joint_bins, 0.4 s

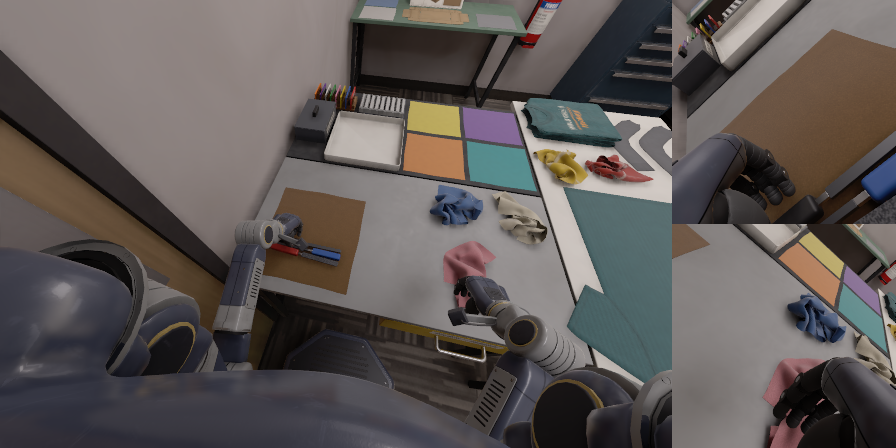R joints 22 -29 6 134 19 -72 -26, 300 -259 874, 0 0 -100, 100 -1 0, 31, tips 15 24 124, 21 70 126, 4 70 125, -12 70 122, -27 72 109. L joints -9 -7 17 104 12 -61 -16, 426 223 790, 0 0 -100, -99 12 0, 28, tips 15 -25 124, 21 -68 125, 4 -68 125, -13 -69 121, -28 -71 109. Torso joints 615. Base. Head 12 58. Camera 99 14 1462, 52 11 -85, 21 -98 0

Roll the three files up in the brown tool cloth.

120 111 88 132 87 149 161 97 128 128 128 128 128 128 128 128 128 128 128 128 128 128 128 129 127 128 143 126 116 135 98 128 129 128 128 126 128 128 126 128 128 127 128 128 127 128 128 128 128 128 128 128
